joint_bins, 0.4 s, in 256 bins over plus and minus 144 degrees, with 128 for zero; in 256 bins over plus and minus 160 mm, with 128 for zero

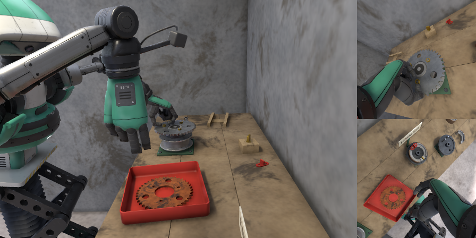R joints 113 74 -79 104 -77 111 -56, 449 -310 1059, 0 65 -76, -1 -76 -65, 39, tips 16 19 124, 24 74 125, 6 73 125, -10 40 66, -22 39 60. L joints 111 48 -103 122 56 -82 92, 501 121 912, 0 -1 -100, -97 -22 0, 10, tips 18 -29 107, 18 -65 108, 6 -43 74, -10 -40 65, -21 -39 59. Torso joints 202. Base. Camera 496 -802 1249, 6 95 -32, 99 -9 -7

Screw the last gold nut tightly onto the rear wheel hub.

128 128 128 128 128 128 128 104 128 128 128 128 128 128 128 128 128 128 128 128 128 128 128 130 114 126 115 143 110 163 27 128 128 128 128 128 128 128 128 128 128 128 129 128 128 128 128 128 128 128
